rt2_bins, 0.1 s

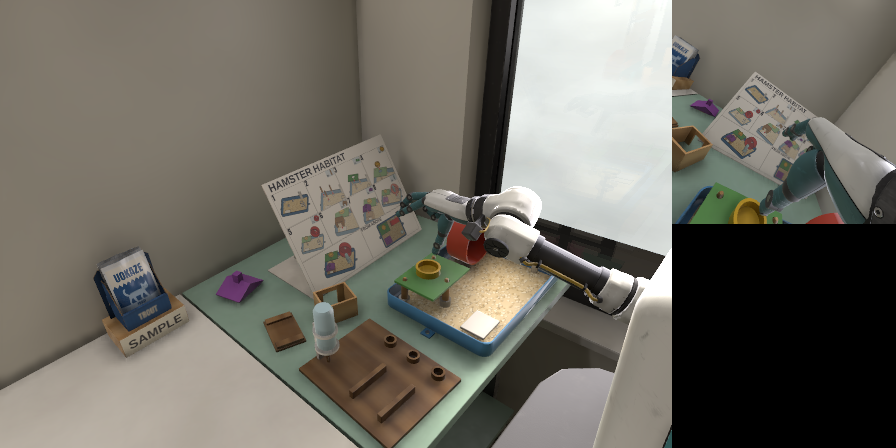R 540 -356 180, 56 5 -82, 83 -1 56, 96, tips 15 -10 124, 24 102 126, 6 104 125, -10 40 66, -21 39 60. Base. Camera 44 332 689, 64 -58 -50, -70 -71 -7

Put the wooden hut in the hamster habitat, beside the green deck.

0 135 142 124 117 134 146 0 128 128 128 128 128 128 128 128 128 128 128 128 128 128 128 128 128 128
